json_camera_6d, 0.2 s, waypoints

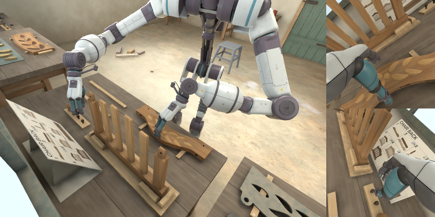R -441 -1 935, -10 76 65, 6 65 -76, 34, tips 22 31 154, 34 85 154, 9 85 155. L 19 102 933, -5 76 65, 68 -45 58, 119, tips 21 14 152, 33 -129 154, 9 -130 154. Base. Camera 1465, 7 -76 -65
{"right": {"position": [-0.441, -0.001, 0.935], "rotation": [0.993, 0.039, 0.108, 0.057, 0.653, -0.756], "gripper": 0.034, "thumb": [0.022, 0.031, 0.154], "index": [0.034, 0.085, 0.154], "middle": [0.009, 0.085, 0.155]}, "left": {"position": [0.019, 0.102, 0.933], "rotation": [-0.732, -0.470, 0.494, 0.679, -0.447, 0.582], "gripper": 0.119, "thumb": [0.021, 0.014, 0.152], "index": [0.033, -0.129, 0.154], "middle": [0.009, -0.130, 0.154]}, "base": [0.000, 0.000, 0.000]}

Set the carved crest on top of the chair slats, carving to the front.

{"right": {"position": [-0.455, 0.016, 0.951], "rotation": [0.997, 0.022, 0.079, 0.046, 0.650, -0.759], "gripper": 0.034, "thumb": [0.021, 0.031, 0.154], "index": [0.034, 0.086, 0.154], "middle": [0.009, 0.086, 0.155]}, "left": {"position": [0.020, 0.102, 0.933], "rotation": [-0.732, -0.470, 0.493, 0.680, -0.447, 0.582], "gripper": 0.119, "thumb": [0.021, 0.013, 0.152], "index": [0.032, -0.130, 0.154], "middle": [0.008, -0.130, 0.154]}, "base": [0.000, 0.000, 0.000]}
